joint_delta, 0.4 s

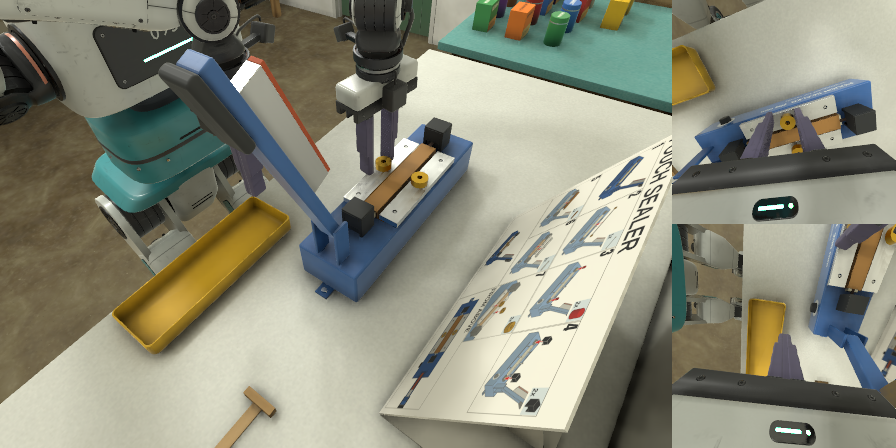R joints 136 17 -120 106 -49 70 -25, 383 -56 955, 0 0 -100, 100 7 0, 0. L joints 116 35 -111 101 110 -81 56, 451 152 901, 0 1 -100, 10 99 1, 39. Torso joints 270. Camera 804 -300 1385, -48 46 -75, 74 67 -6

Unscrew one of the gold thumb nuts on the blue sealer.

R500500500499500500500501 L498477512519506507540499
